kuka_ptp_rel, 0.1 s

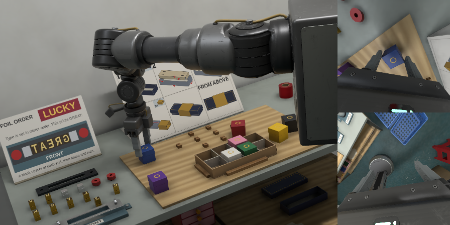R joints -31 134 41 114 -74 33 147, 445 -388 381, 0 0 -100, 0 -100 0, 110. L joints 90 72 -120 75 -61 7 -7, 423 646 57, 0 0 -100, 98 -21 0, 63. Torso joints 780. Base. Camera -1021 213 832, 89 20 -41, 15 -98 -16

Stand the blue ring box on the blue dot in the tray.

L: PTP_REL {A1 2.06, A2 0.77, A3 0.64, A4 1.08, A5 -2.58, A6 -0.45, A7 -0.11}
L: GRIP(61.4)
